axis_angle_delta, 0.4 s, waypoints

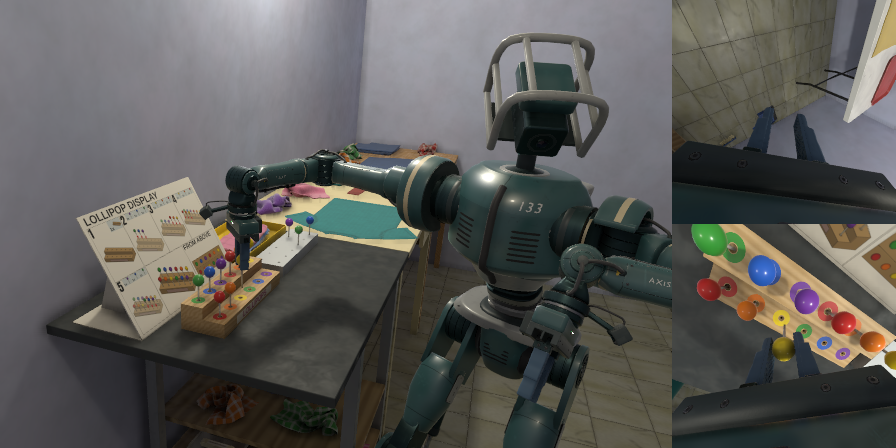R 362 -524 130, -1 0 -100, -35 -94 0, 25. L 410 217 182, 57 0 -82, 82 1 57, 28. Base. Camera 1122 424 659, -72 -62 -33, -67 74 7

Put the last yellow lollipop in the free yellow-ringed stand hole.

right position: 0.5 0.2 -1.0; rotation: 0.26 -0.96 0.06 0.3; gripper: 2.0
left position: 0.0 0.0 0.0; rotation: 0.64 0.53 0.55 0.1
base: 0.0 0.0 0.0
